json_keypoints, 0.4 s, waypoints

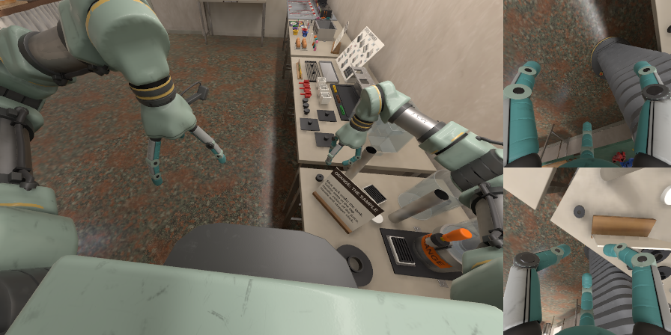R 533 -271 1027, -9 10 -99, -98 -17 7, 57, tips 0 -37 146, 32 18 147, -32 18 147. L 337 183 1222, 0 0 -100, 0 -100 0, 142, tips 0 82 147, 71 -41 147, -71 -41 147. Base. Camera 100 7 1525, 58 6 -81, 10 -100 0
{"right": {"points": [543.3, -282.7, 1145.9, 571.1, -264.5, 1024.2, 495.0, -277.6, 1029.5], "thumb": [0.0, -37.2, 146.3], "index": [31.6, 18.0, 146.8], "middle": [-31.7, 18.1, 146.7]}, "left": {"points": [337.1, 183.3, 1342.1, 336.9, 102.1, 1222.1, 336.8, 264.2, 1222.0], "thumb": [0.0, 82.0, 146.6], "index": [71.1, -41.0, 146.5], "middle": [-71.1, -41.1, 146.5]}, "base": [0.0, 0.0, 0.000]}

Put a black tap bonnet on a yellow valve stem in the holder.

{"right": {"points": [593.5, -301.6, 1024.0, 619.5, -280.0, 902.4, 544.3, -299.5, 907.8], "thumb": [0.0, -36.9, 146.7], "index": [32.0, 18.1, 146.9], "middle": [-32.1, 18.1, 146.8]}, "left": {"points": [337.2, 183.4, 1342.0, 336.8, 102.3, 1222.0, 336.8, 264.4, 1222.0]}, "base": [-0.1, 0.0, 0.000]}
